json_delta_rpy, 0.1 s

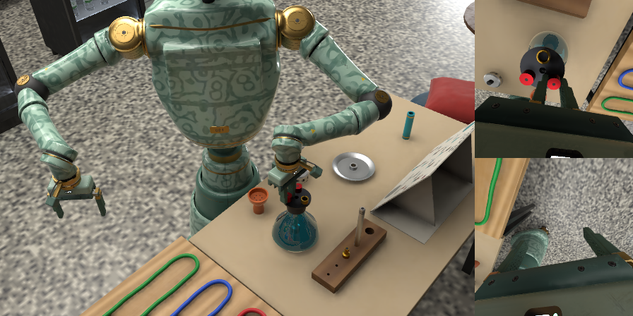R 415 -390 213, 0 0 -100, 0 -100 0, 110. L 378 191 197, -1 1 -100, 70 -71 -1, 24. Base. Camera 1341 94 1213, -75 -3 -67, 1 100 -6

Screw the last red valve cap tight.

{"left": {"grip": 0.18}}
